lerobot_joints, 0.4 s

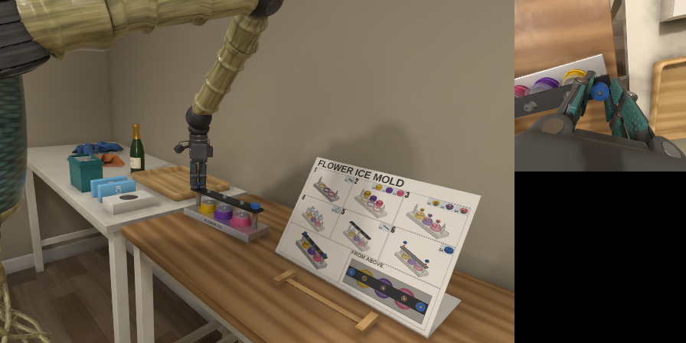R joints 111 21 40 101 -73 -46 -71, 725 -72 117, 0 1 -100, 70 71 1, 28. Torso joints 826. Base. Camera -173 -769 451, 86 44 -25, 47 -88 6
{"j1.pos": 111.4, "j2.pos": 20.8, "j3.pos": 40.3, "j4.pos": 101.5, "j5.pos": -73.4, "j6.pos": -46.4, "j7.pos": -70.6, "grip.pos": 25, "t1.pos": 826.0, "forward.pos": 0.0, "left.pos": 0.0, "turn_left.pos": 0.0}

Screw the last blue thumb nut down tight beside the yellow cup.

{"j1.pos": 112.9, "j2.pos": 19.4, "j3.pos": 37.9, "j4.pos": 101.7, "j5.pos": -71.6, "j6.pos": -44.6, "j7.pos": -55.3, "grip.pos": 18, "t1.pos": 826.1, "forward.pos": 0.0, "left.pos": 0.0, "turn_left.pos": 0.0}
